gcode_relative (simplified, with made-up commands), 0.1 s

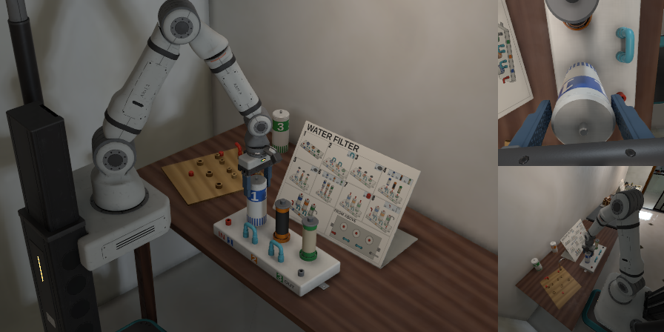R 408 -196 163, -1 0 -100, -100 0 1, 69. Base. Camera -796 -1515 1375, 56 63 -54, 75 -67 0

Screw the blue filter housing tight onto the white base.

G91 G1 X0.0 Y0.0 Z0.0 A0.0 B0.0 C10.7 S68.9
